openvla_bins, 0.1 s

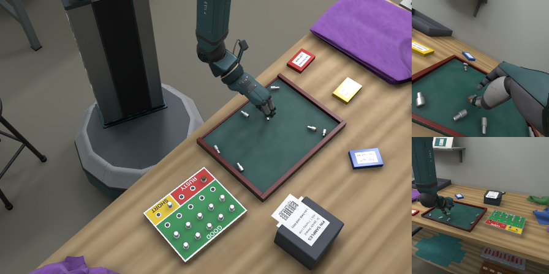R 167 -73 1336, 37 52 77, 59 51 -63, 11, tips 15 28 125, 15 65 126, 6 44 74. Camera 1133, -1 -54 -84

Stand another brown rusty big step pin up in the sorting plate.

128 128 128 104 104 118 27 128 128 128 128 127 128 128 128 128
